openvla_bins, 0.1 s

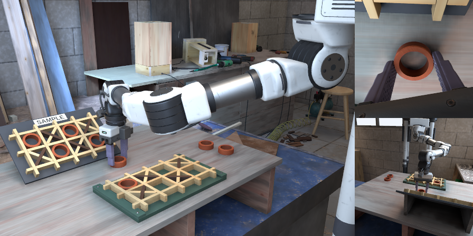R -193 130 1191, -1 95 31, 52 -26 81, 53. Base. Camera 515, 1 -95 -31

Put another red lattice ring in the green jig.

128 128 128 128 128 128 101 128 128 128
